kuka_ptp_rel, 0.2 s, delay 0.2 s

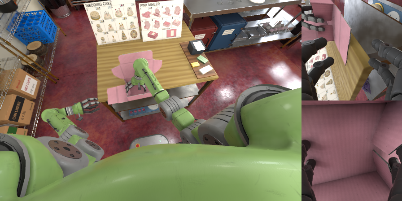R joints -19 5 50 42 51 -114 -34, 534 25 804, -1 25 -97, -2 97 25, 126, tips 18 -74 147, 18 73 147, -18 74 146, -18 -74 146. L joints 48 11 33 32 112 -141 -62, 459 326 800, 29 -87 -41, -13 39 -91, 70, tips 18 39 146, 18 -47 147, -18 -39 147, -18 39 147. Torso joints 692. Base. Camera 92 -9 1516, 41 -8 -91, -19 -98 0

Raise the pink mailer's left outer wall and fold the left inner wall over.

R: PTP_REL {A1 -0.05, A2 0.33, A3 -0.26, A4 -0.23, A5 -0.11, A6 0.15, A7 -0.05}
R: SET_index({index_x 0.0, index_y 0.5, index_z 0.9})
L: PTP_REL {A1 0.40, A2 1.51, A3 -7.83, A4 -0.22, A5 -5.89, A6 11.04, A7 -10.09}
L: GRIP(59.8)
L: SET_thumb({thumb_x 0.0, thumb_y 10.2, thumb_z 1.8})
L: SET_index({index_x 0.0, index_y -5.2, index_z 1.0})
L: SET_middle({middle_x 0.0, middle_y -14.6, middle_z 2.8})
L: SET_ring({ring_x 0.0, ring_y 15.5, ring_z 2.8})
